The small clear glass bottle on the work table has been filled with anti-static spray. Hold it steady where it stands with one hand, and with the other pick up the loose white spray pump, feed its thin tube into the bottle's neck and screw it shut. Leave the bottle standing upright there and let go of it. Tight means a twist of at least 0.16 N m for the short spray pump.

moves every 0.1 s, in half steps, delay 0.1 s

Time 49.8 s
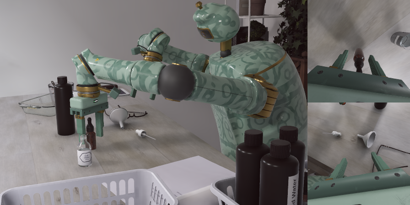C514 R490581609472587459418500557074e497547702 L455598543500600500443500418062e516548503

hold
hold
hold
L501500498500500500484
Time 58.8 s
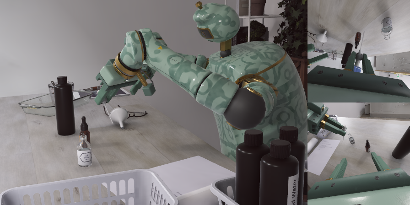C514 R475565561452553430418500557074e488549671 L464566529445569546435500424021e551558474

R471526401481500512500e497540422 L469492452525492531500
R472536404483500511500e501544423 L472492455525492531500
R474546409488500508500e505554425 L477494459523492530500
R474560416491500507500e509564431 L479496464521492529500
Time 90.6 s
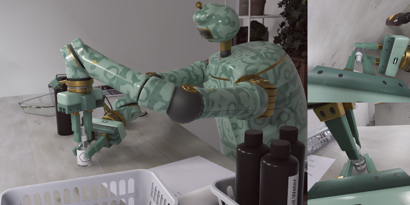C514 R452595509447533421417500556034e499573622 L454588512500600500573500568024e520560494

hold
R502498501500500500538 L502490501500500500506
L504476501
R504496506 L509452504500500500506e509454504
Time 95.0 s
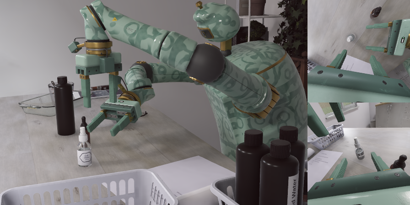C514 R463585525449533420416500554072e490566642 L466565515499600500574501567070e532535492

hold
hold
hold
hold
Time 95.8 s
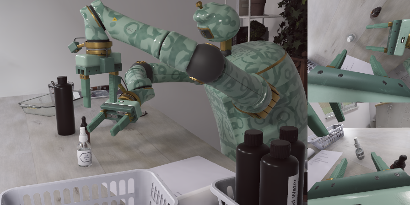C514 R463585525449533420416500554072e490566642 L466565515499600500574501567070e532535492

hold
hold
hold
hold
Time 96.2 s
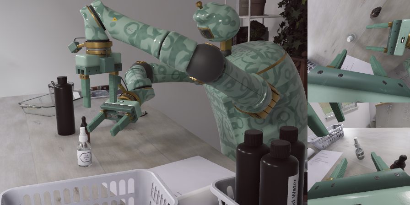C514 R463585525449533420416500554072e490566642 L466565515499600500574501567070e532535492

hold
hold
hold
hold
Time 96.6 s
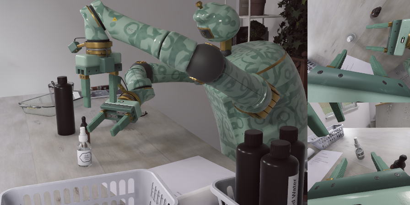C514 R463585525449533420416500554072e490566642 L466565515499600500574501567070e532535492

hold
hold
hold
hold
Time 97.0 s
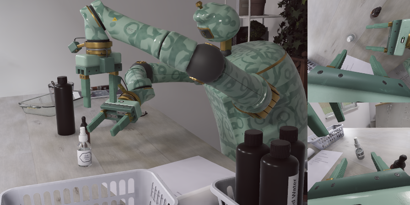C514 R463585525449533420416500554072e490566642 L466565515499600500574501567070e532535492

hold
hold
hold
hold
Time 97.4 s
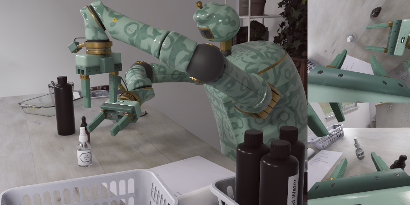C514 R463585525449533420416500554072e490566642 L466565515499600500574501567070e532535492

done
